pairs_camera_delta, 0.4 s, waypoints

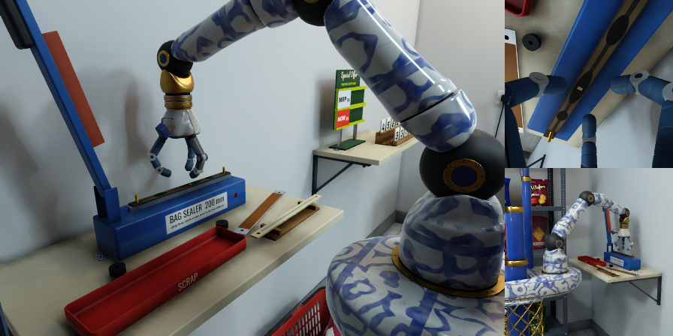R -159 13 765, 1 96 28, -77 -17 62, 53, tips 0 -34 136, 30 17 136, -30 18 135. Base. Camera 1194, -1 -96 -29

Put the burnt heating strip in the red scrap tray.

position x=+1 y=+25 z=+8 grip=-7 thumb thumb_x=+0 thumb_y=+3 thumb_z=-1 index index_x=-3 index_y=-1 index_z=-2 middle middle_x=+3 middle_y=-2 middle_z=-2 | base forward=+0 left=+0 turn_left=+0.0
